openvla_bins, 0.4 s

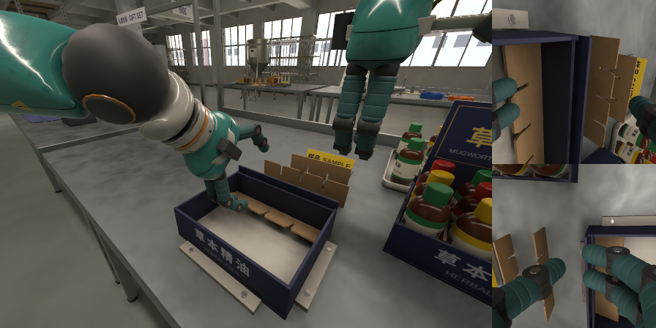R 142 -29 245, 11 82 57, -62 50 -61, 13, tips 0 -16 145, 12 14 146, -12 14 146. L 7 16 349, 46 37 81, 43 -89 16, 91, tips 0 54 146, 12 -54 146, -12 -53 146. Base. Head 6 27. Camera 251, 0 -89 -45

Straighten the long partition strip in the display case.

128 128 128 128 128 128 27 128 128 128 128 128 128 128 128 128 132 121 130 122 126 133 153 128 128 128 128 129 128 128 128 128 128 128 128 128 128
